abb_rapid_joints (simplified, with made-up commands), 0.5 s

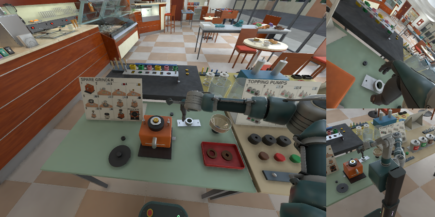R joints 94 39 -108 107 50 -64 81, 576 -71 140, -1 0 -100, 100 1 -1, 71, tips 15 4 124, 24 89 125, 6 90 125, -10 41 66, -21 39 60. Torso joints 692. Base. Head 6 46. Camera 134 5 635, 69 7 -72, 10 -99 0
MoveAbsJ [93.6,38.8,-107.8,107.0,50.4,-64.0,81.5], v10, fine, tool0;
g_MoveTo 70.6;
Set_thumb [15.2,3.7,124.5];
Set_index [23.7,89.2,125.5];
Set_middle [6.0,89.5,125.4];
Set_ring [-9.8,40.5,65.5];
Set_little [-21.4,39.3,59.7];
Set_torso [692.4];
Set_base [0.0,0.0,0.0];
Set_head [5.7,45.9];

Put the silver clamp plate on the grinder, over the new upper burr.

MoveAbsJ [86.7,41.5,-110.7,97.4,45.0,-52.5,77.4], v200, fine, tool0;
g_MoveTo 70.2;
Set_thumb [15.3,3.8,124.5];
Set_index [23.7,89.0,125.4];
Set_middle [5.9,89.7,125.4];
Set_ring [-9.8,40.5,64.9];
Set_little [-21.2,39.3,59.7];
Set_torso [690.5];
